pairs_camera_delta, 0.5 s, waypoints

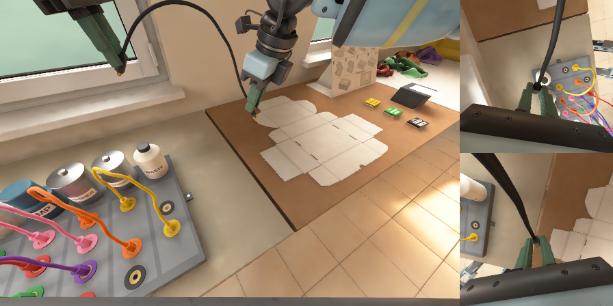R 57 -122 381, -17 56 81, 59 -60 54, 16. L -223 -189 302, 20 66 73, 0 74 -67, 16. Base. Head 0 48. Camera 435, 0 -67 -74

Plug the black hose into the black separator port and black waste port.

R: position x=+1 y=+0 z=+0 rotation rx=+0.1 ry=+0.0 rz=+0.1 grip=-16 | L: position x=+1 y=+0 z=-1 rotation rx=+0.0 ry=+0.0 rz=+0.1 grip=-16 | base forward=-58 left=-83 turn_left=+16.5 | head pan=+0.0 tilt=-0.1
